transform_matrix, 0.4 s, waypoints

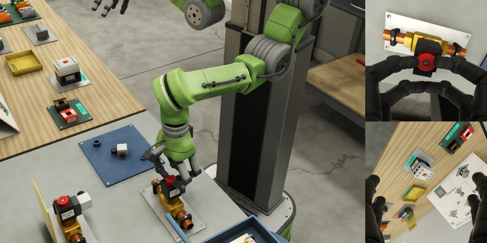R 195 -421 272, 46 -22 -86, 84 43 34, 126, tips 18 -74 147, 18 74 147, -18 74 147, -18 -74 147. L 486 158 99, 0 0 -100, -5 -100 0, 17, tips 19 16 131, 18 -17 131, -18 -6 127, -18 5 127. Base. Camera 1005 664 830, -58 -54 -61, -68 73 0
right matrix: -0.300 0.835 0.460 0.195 0.873 0.435 -0.220 -0.421 -0.384 0.336 -0.860 0.272; gripper: 0.126; thumb: 0.018 -0.074 0.147; index: 0.018 0.074 0.147; middle: -0.018 0.074 0.147; ring: -0.018 -0.074 0.147
left matrix: 0.999 -0.054 -0.004 0.486 -0.054 -0.999 0.000 0.158 -0.004 0.000 -1.000 0.099; gripper: 0.017; thumb: 0.019 0.016 0.131; index: 0.018 -0.017 0.131; middle: -0.018 -0.006 0.127; ring: -0.018 0.005 0.127
base: 0.000 0.000 0.000

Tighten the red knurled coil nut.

right matrix: -0.301 0.836 0.459 0.195 0.874 0.435 -0.219 -0.421 -0.383 0.336 -0.861 0.272
left matrix: 0.989 -0.147 -0.004 0.488 -0.147 -0.989 0.001 0.160 -0.004 -0.001 -1.000 0.099; gripper: 0.002; thumb: 0.019 -0.005 0.116; index: 0.018 0.016 0.107; middle: -0.018 0.015 0.111; ring: -0.018 -0.016 0.111
